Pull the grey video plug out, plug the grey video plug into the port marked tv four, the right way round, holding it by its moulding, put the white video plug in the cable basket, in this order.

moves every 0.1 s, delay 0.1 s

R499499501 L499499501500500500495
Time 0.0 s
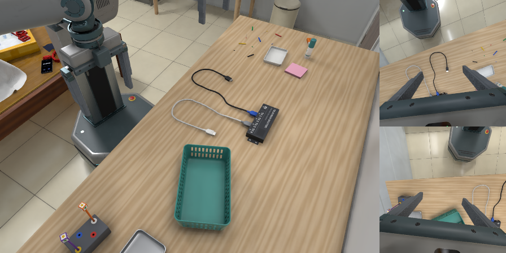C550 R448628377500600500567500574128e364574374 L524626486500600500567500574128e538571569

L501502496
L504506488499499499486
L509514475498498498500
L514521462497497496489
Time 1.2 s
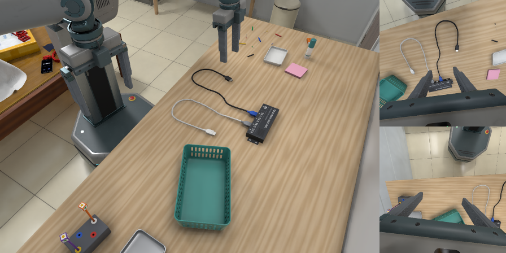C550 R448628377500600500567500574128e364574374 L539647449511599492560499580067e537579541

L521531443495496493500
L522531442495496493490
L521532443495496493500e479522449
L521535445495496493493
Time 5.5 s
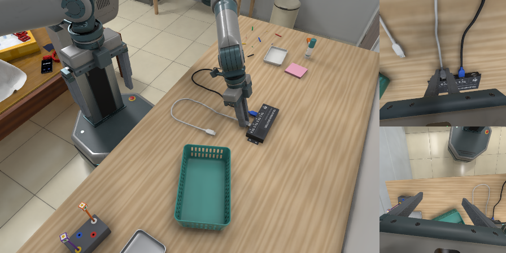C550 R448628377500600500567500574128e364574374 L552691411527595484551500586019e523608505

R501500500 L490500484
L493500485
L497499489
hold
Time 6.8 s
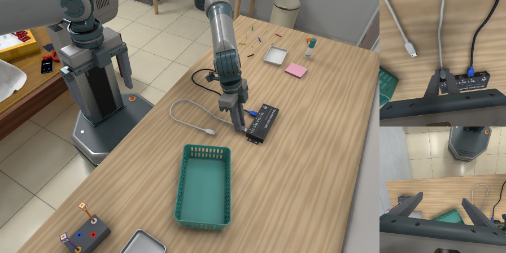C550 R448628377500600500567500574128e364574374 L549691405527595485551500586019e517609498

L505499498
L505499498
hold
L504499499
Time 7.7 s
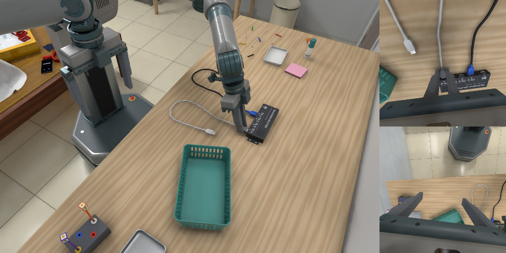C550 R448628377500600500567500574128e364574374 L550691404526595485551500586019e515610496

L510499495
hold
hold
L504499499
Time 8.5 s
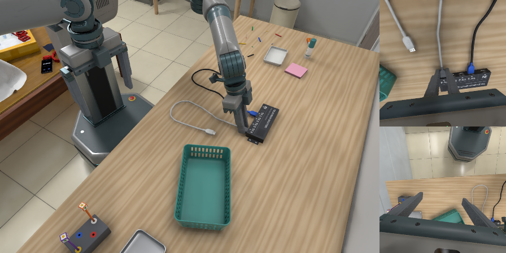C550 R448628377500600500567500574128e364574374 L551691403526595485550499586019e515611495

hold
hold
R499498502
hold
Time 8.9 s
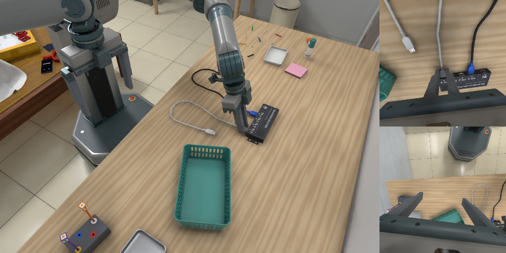C550 R448628377500600500567500574128e364574374 L551691403527595484551500586019e516610497

hold
R508502505499499499495 L498499502500500501513
R518507508498498498484 L499497502500500501516
R533514512496496496500 L501489501e496494495
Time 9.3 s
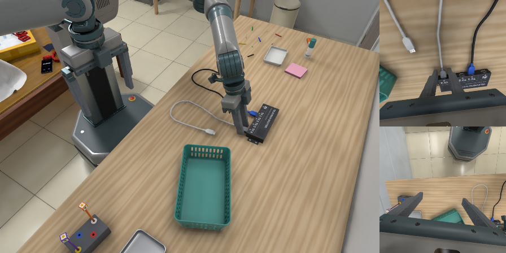C550 R449628377500600500567500574128e364574374 L551691403527595484551500586032e516610497

R545520515495495495489 L502478501
R554524518495494493500 L501463501
R558525520494494493488e543510506 L500450503500500500503
R560526521494493492500e546510508 L503441509
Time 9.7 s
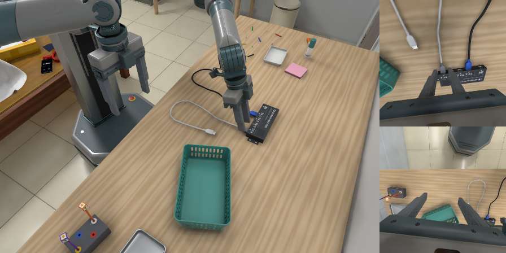C550 R464635382506600495563500578089e374576375 L551683403527595484551500586038e516606497

R561526522494493492488e546511510 L508439518
R562526522494493492500 L517446531
R562526522494493491489 L524457542
R562526521495493491500 L529468551
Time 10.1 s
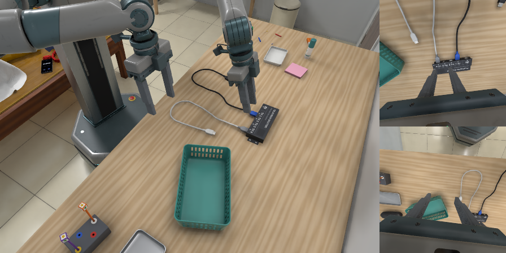C550 R482643388514599490557500582077e389579378 L554666408527595484551500586038e521595503

R562527521495493491489 L532476556e528487548
R561528521495493491500 L532480557e525488550
R559530521495493491492 L532482558e522489549
R552537518496494492500 L531483556
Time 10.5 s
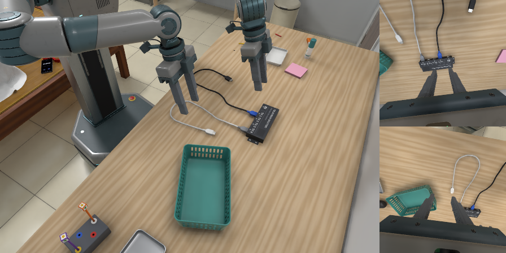C550 R505654396525596486549500587047e404585384 L565656427527595484551500586038e531589520

R544545515496495493500 L529484552
R530553510497497494500 L524486542
R518555506498498496500 L517490532501500500500
R507548503 L509494519
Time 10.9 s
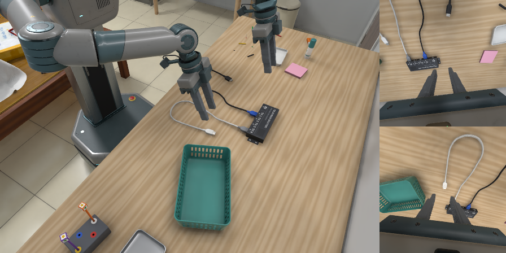C550 R519669401532593483545500589047e415594389 L575652443527595484551501586038e537586536

R502537501
R499522500 L500498503
hold
hold
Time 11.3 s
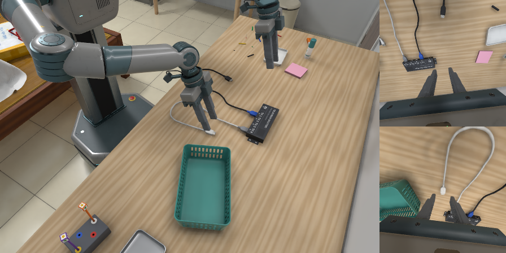C550 R521681401533593483544500590047e417603390 L577651447527595484551500586038e538586541

hold
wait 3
R497498500 L498498499
hold
L498498499
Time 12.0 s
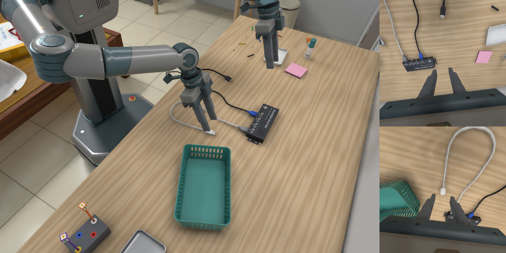C550 R520681401533593483544500590047e417603390 L577651447527595484551500586038e538586540

hold
hold
hold
R499505500500497500500
R500511499500494500500
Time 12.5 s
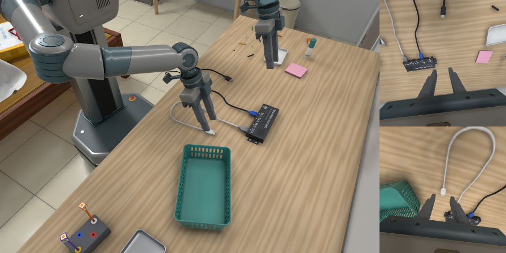C550 R520681401533593483544500590047e416603390 L577651446527595484551500586038e538586540

R500518499500493500500
R500520499
R499520500
R499518501
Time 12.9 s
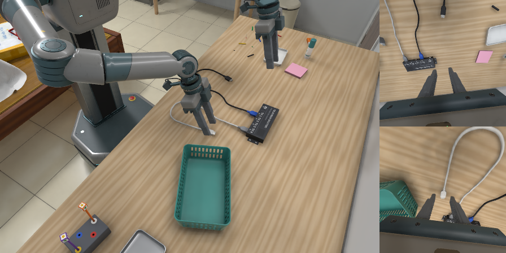C550 R521687401534593485538500592047e416606390 L577651446527595484551500586038e538586540

hold
R498505500
hold
R498500500500499500460
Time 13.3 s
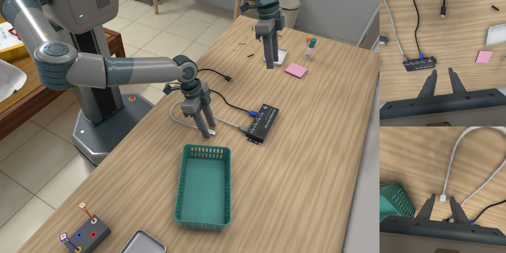C550 R521691401534593485538500592047e416609390 L577651446527595484551500586038e538586540

R499500501500499500460
R499499501500500499460
R499499500500500499481
hold
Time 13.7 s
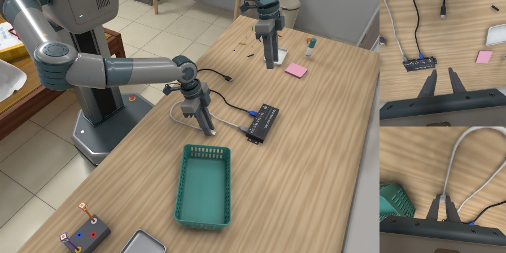C550 R521691401535593486538500593019e416609390 L577651446527595484551500586038e538586540

R499499500500500500500
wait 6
R499499501
hold
hold
R499490501
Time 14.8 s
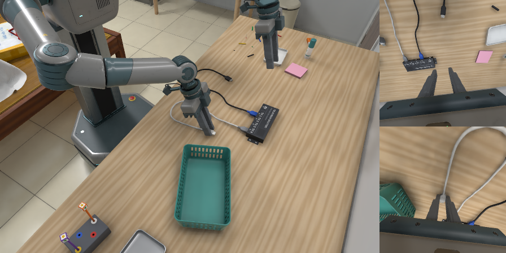C550 R521691401535593486538500593019e416609390 L577651446527595484551500586038e538586540

R499480501
R499464500
R499452499
R499443493
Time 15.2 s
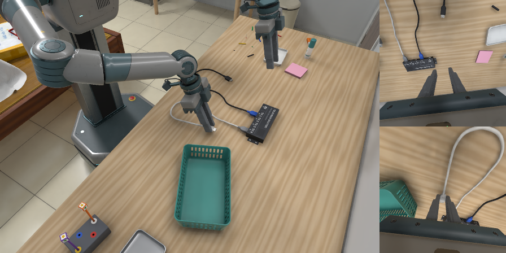C550 R521684401535593486538500593019e416606390 L577651446527595484551500586038e538586540

R499443486500501500500
R499456469500503500500
R499471453500504500500
R499485441500505500500
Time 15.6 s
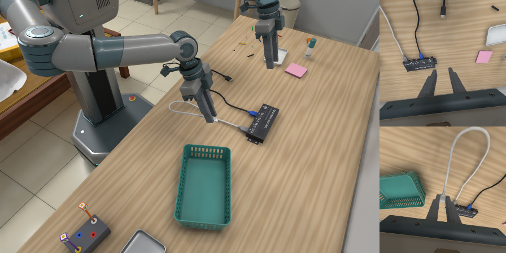C550 R521668396535593485539500592019e414597389 L577651446527595484551500586038e538586540

R498493436500505500500
R498497435500505500500
R498499435500505500500
R498504439499505499500
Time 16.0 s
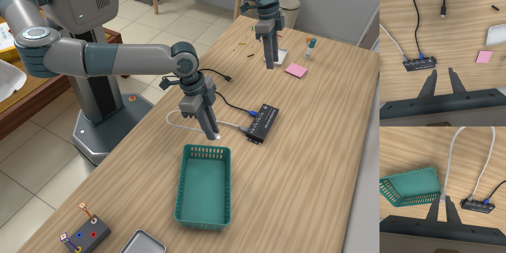C550 R521665373533593484544500590019e413597388 L577651446527595484551500586038e538586540

R498509445499504499500
R498516461499503499500
R499518478499502500500
R499513491
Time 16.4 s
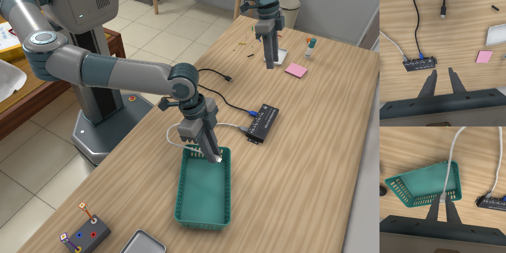C550 R521668357533593483548499588019e415600389 L577651446527595484551500586038e538586540

hold
hold
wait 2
R499501501
R499507501
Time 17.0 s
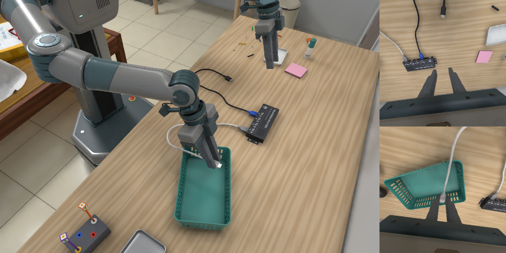C550 R521671355532593482549500587019e416602390 L577651446527595484551500586038e538586540

R498515501
R498526500
R497534500
R498536500
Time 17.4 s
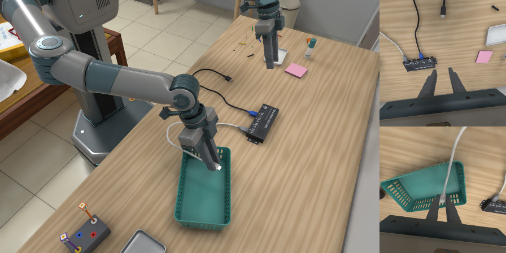C550 R521676355532593482549500587019e416605390 L577651446527595484551500586038e538586540

R498532501
R498525501
R498518501499500499519
R498511501
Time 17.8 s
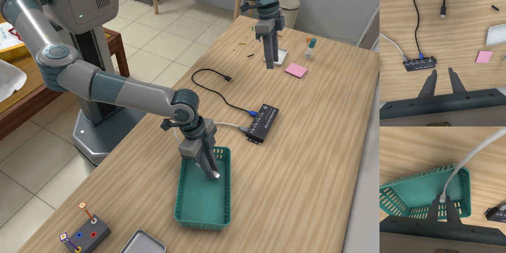C550 R521686355532593482549500587019e417611391 L577651446527595484551500586038e538586540

hold
hold
hold
hold
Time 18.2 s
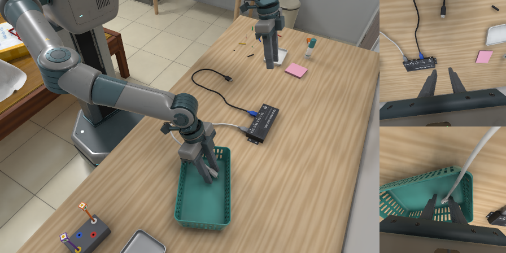C550 R520690355533593481549500587038e417613391 L577651446527595484551500586038e538586540

R499490501
R499480501
R499464501
R499453501
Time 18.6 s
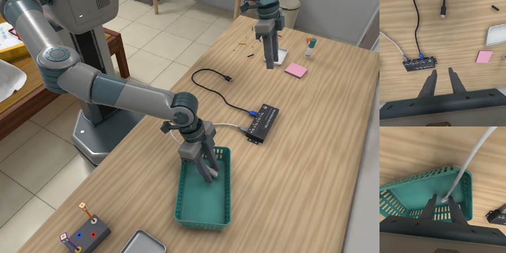C550 R521688355533593481549500587038e417612391 L577651446527595484551500586038e538586540

R498444501
R498439500
R498439501
R499442501
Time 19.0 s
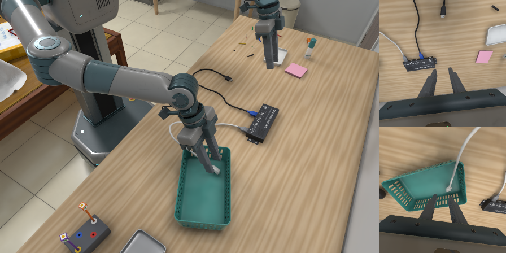C550 R521671355533592481549500587038e415602389 L577651446527595484551500586038e538586540

R499453501
R499465501
R499479501
hold
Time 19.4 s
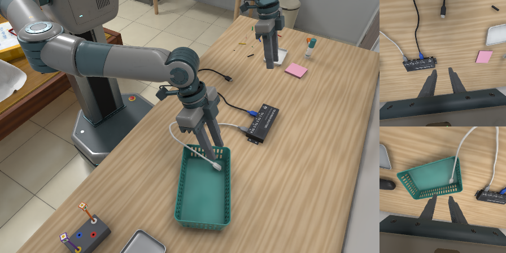C550 R521655355533593481549500587038e415594390 L577651446527595484551500586038e538586540

hold
hold
hold
hold
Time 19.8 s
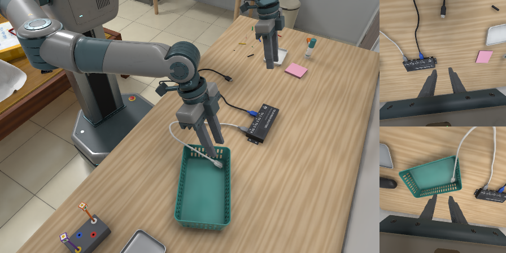C550 R521653355533593481549500587038e415592390 L577651446527595484551500586038e538586540

R498499501
hold
hold
hold
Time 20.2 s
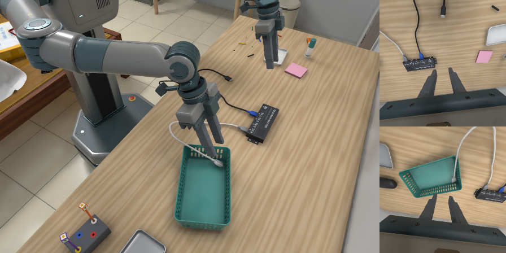C550 R521653355533593481549500587038e415592390 L577651446527595484551500586038e538586540

hold
hold
hold
hold
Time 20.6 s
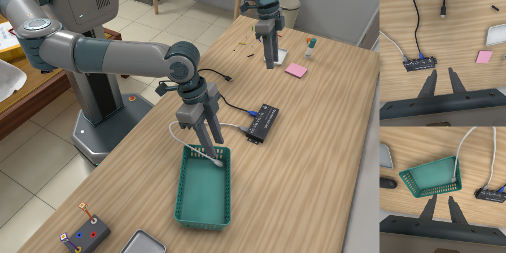C550 R521653355533593481549500587038e415592390 L577651446527595484551500586038e538586540

hold
hold
hold
hold
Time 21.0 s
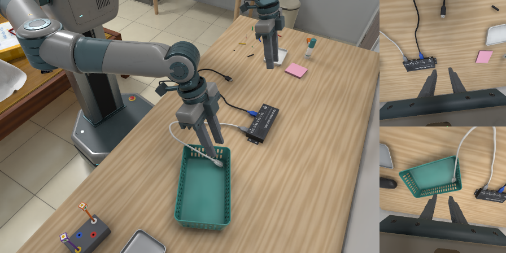C550 R521653355533593481549500587038e415592390 L577651446527595484551500586038e538586540

done
